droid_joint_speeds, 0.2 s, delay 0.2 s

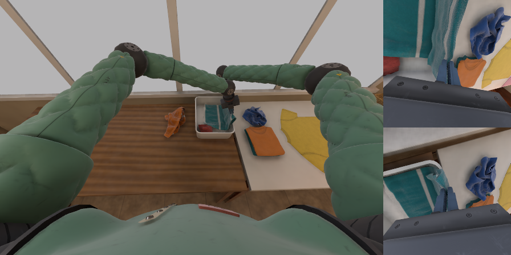R joints 84 31 -107 73 75 -83 -134, 936 -280 153, 1 -35 -94, -1 -94 35, 5. L joints 90 2 -116 80 99 -44 73, 768 -280 154, 1 -35 -94, -1 -94 35, 5. Torso joints 844. Base. Head 0 52. Camera 144 -6 795, 61 0 -80, 0 -100 0

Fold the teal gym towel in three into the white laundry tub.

[-0.05, -0.13, -0.04, -0.09, -0.05, -0.07, 0.08, 0.96, -0.10, 0.15, 0.04, 0.07, -0.05, 0.15, -0.14, 1.00, 0.001, 0.000, 0.000, 0.00, 0.00, 0.00]
